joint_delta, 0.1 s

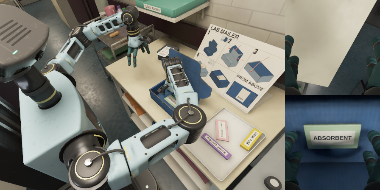R joints 80 10 -87 72 80 -88 -29, 514 -4 40, 0 0 -100, 0 100 0, 104, tips 19 -60 131, 19 61 131, -19 60 131, -19 -61 131. L joints 98 51 -81 98 -82 105 -111, 480 229 212, -1 0 -100, -94 -35 1, 112, tips 19 66 131, 19 -66 131, -19 -66 131, -19 66 131. Torso joints 635. Base. Camera 162 -411 673, 27 63 -73, 81 -56 -17

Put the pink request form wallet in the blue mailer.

R539530511541533468494477t500512500i500489500m500489500r500512500 L500500500501500500500500 B500500500
